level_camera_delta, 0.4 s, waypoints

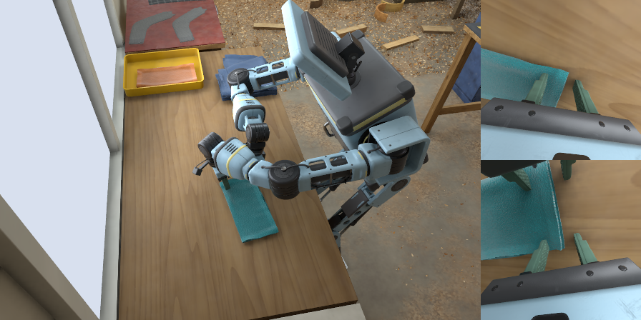R 36 1182 962, -12 98 -14, -34 9 94, 48. L -61 1182 927, 20 98 -2, -34 9 94, 48. Base. Camera 1198, 0 75 66, 100 0 0

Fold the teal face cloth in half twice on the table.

R501504496498500499487 L502505496498500499488 B500500500
